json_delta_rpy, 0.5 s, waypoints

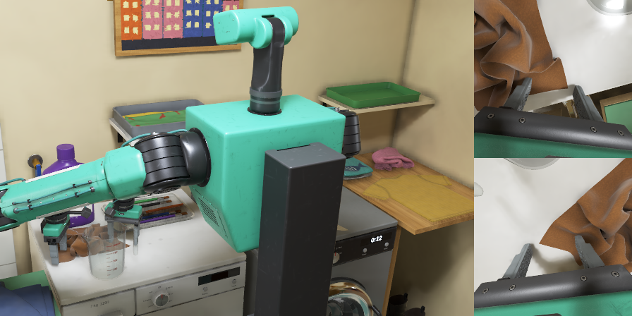R 578 182 21, 1 3 -100, 58 82 2, 72. L 578 389 22, 2 -1 -100, -86 52 -2, 69. Base. Camera -1005 691 991, 80 -47 -38, -49 -87 5

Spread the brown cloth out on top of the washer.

{"right": {"position": {"x": 0.1, "y": -0.1, "z": -12.4}, "rotation": {"roll": 0.0, "pitch": -0.2, "yaw": 0.0}}, "left": {"position": {"x": -0.2, "y": 0.5, "z": -12.9}, "rotation": {"roll": 0.1, "pitch": 0.0, "yaw": 0.1}}, "base": {"forward": 0.0, "left": 0.1, "turn_left": 0.0}}
